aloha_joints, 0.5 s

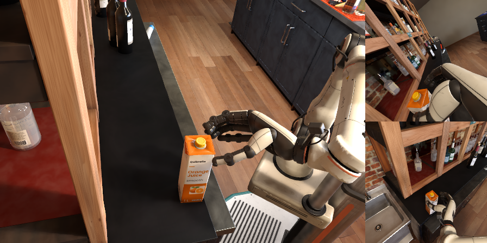R joints -96 -7 110 -107 113 143, 293 448 156, 73 56 -41, 61 -79 0, 94, tips 22 8 177, 29 123 178, 6 124 178, -18 124 173, -39 127 155. Torso joints 493. Camera 160 938 681, 31 -66 -68, -86 -51 10
[-1.671, -0.115, 1.923, -1.867, 1.979, 2.502, 0.69, 0.022, 0.008, 0.177, 0.029, 0.123, 0.178, 0.006, 0.124, 0.178, -0.018, 0.124, 0.173, -0.039, 0.127, 0.155, 0.493]

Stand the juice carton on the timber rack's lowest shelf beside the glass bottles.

[-1.616, -0.043, 1.988, -1.811, 1.842, 2.677, 0.68, 0.022, 0.010, 0.177, 0.029, 0.123, 0.178, 0.006, 0.124, 0.178, -0.018, 0.124, 0.173, -0.039, 0.126, 0.155, 0.493]
